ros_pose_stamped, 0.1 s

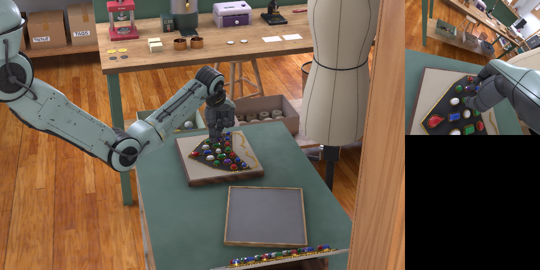R 701 267 61, -6 -8 -99, 68 72 -10, 12, tips 20 34 148, 21 78 150, 8 52 89, -13 49 79. Camera 53 -1232 993, 32 81 -49, 92 -39 -3
pose: {position: {x: 0.7009, y: 0.2669, z: 0.0613}, orientation: {x: -0.368, y: -0.928, z: 0.048, w: 0.015}}
gripper: {position: 0.0118}
thumb: {thumb_x: 0.0195, thumb_y: 0.0342, thumb_z: 0.1483}
index: {index_x: 0.0207, index_y: 0.0779, index_z: 0.1503}
middle: {middle_x: 0.0079, middle_y: 0.0524, middle_z: 0.0893}
ring: {ring_x: -0.0133, ring_y: 0.0487, ring_z: 0.0794}

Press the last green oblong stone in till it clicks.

pose: {position: {x: 0.7003, y: 0.2661, z: 0.0482}, orientation: {x: -0.368, y: -0.928, z: 0.049, w: 0.015}}
gripper: {position: 0.0124}
thumb: {thumb_x: 0.0195, thumb_y: 0.0343, thumb_z: 0.1483}
index: {index_x: 0.0206, index_y: 0.0783, index_z: 0.1504}
middle: {middle_x: 0.0078, middle_y: 0.0526, middle_z: 0.0891}
ring: {ring_x: -0.0133, ring_y: 0.0487, ring_z: 0.0786}
